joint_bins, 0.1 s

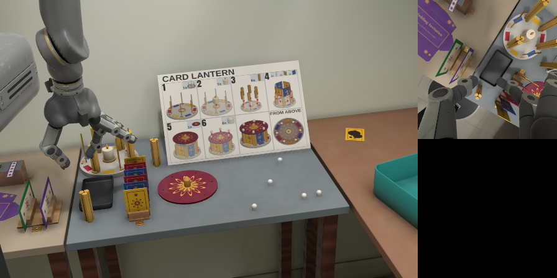R joints 12 56 8 126 -11 -12 57, 479 12 136, 17 13 -98, 67 -74 2, 39, tips 0 -32 176, 30 123 158, 0 30 178, -30 125 157. Torso joints 907. Camera -506 -407 688, 88 11 -46, 9 -99 -6

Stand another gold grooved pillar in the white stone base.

123 129 127 135 154 111 149 66 128 128 128 128 128 128 128 128 128 128 128 128 128
